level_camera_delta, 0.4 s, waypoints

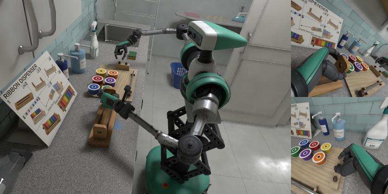R -96 712 1413, -3 76 -65, -100 0 5, 16, tips 15 25 124, 15 68 125, 6 44 74, -10 40 66, -22 39 60. L -104 701 953, 1 38 93, 99 10 -5, 55, tips 15 -13 125, 23 -83 125, 6 -81 125, -10 -43 56, -22 -42 51. Base. Camera 1725, 8 59 80, 99 -13 0

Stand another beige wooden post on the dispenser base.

R500500500500500500501t500500500i500501500m500500499r500500500l500499500 L499505501500499503485t503467493i500515498m500515497r500500500l501501500 B500500500
